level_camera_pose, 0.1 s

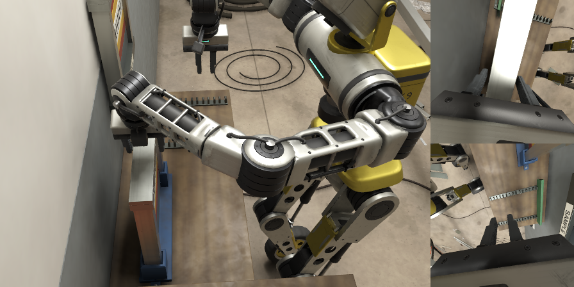R -25 723 983, 0 100 9, -100 0 -6, 23. L -159 748 718, -1 97 25, 100 0 6, 63. Base. Camera 1790, 0 72 70, 100 0 0
R494681496500600509400500494023 L460687430499597525600500506063 B500500500

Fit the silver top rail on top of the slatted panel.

L460685429
